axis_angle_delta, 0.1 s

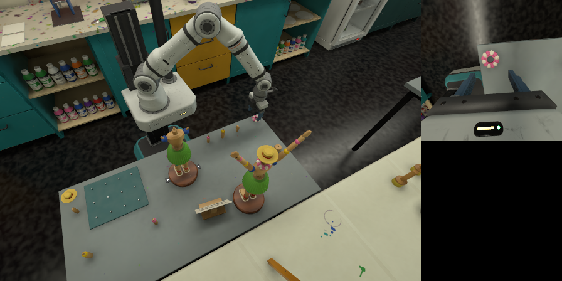R 366 455 782, 0 -1 -100, 100 -7 0, 75. Base. Camera 924 -171 1662, -49 30 -82, 51 86 1

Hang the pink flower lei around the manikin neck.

position: -0.3 2.3 -1.7; rotation: 0.99 -0.14 -0.05 0.5
base: 0.0 0.0 0.0
